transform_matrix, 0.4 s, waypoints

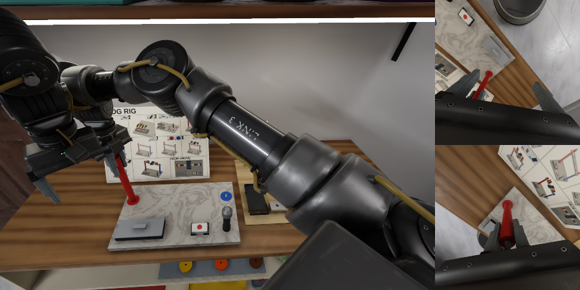R 653 -86 193, 0 0 -100, 35 -94 0, 23. L 528 -7 285, 0 0 -100, 0 100 0, 110. Base. Head -38 38. Camera 118 -54 624, 61 -49 -62, -62 -78 0
right matrix: 0.936 0.353 0.001 0.653 0.353 -0.936 -0.001 -0.086 0.001 0.001 -1.000 0.193; gripper: 0.023
left matrix: -1.000 0.000 0.000 0.528 0.000 1.000 0.000 -0.007 0.000 0.000 -1.000 0.285; gripper: 0.110
base: 0.000 0.000 0.000
head: -0.670 0.669

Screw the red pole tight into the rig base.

right matrix: 0.829 -0.560 0.000 0.652 -0.560 -0.829 -0.001 -0.085 0.000 0.001 -1.000 0.192; gripper: 0.018
